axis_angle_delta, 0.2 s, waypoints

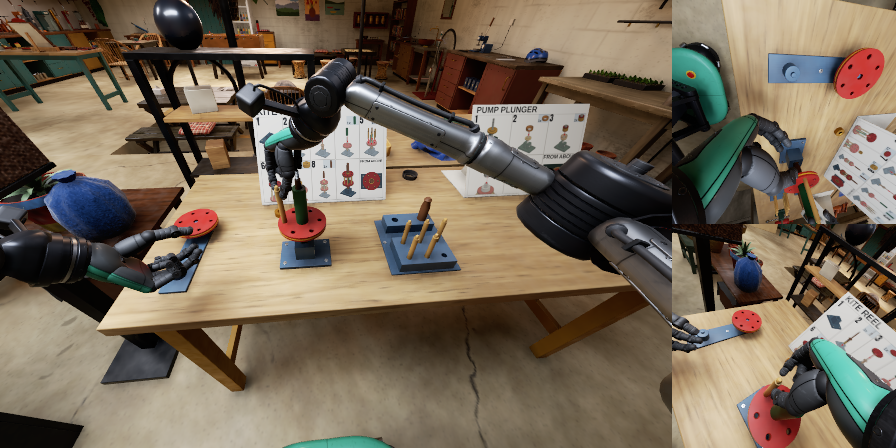R 560 70 991, -13 17 -98, 84 54 -2, 11, tips 15 28 124, 15 65 125, 7 42 72, -10 40 63, -22 39 57. L 478 239 932, 67 -73 -13, 9 -10 99, 32, tips 15 -24 124, 24 -70 126, 6 -71 125, -10 -40 66, -22 -39 59. Base. Head -5 32. Camera 170 -8 1247, 73 -7 -68, -9 -100 2

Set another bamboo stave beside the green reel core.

right position: 0.0 0.0 0.2; gripper: 1.1; thumb: 0.0 0.0 0.0; index: 0.0 0.0 0.0; middle: 0.0 0.1 0.2; ring: 0.0 0.0 0.1; little: 0.0 0.0 0.0
left position: 0.0 0.0 0.0; thumb: 0.0 0.0 0.0; index: 0.0 0.0 0.0; middle: 0.0 0.1 0.0; ring: 0.0 0.1 -0.1; little: 0.0 0.0 0.0
base: 0.0 0.0 0.0
head: 0.2 -0.1
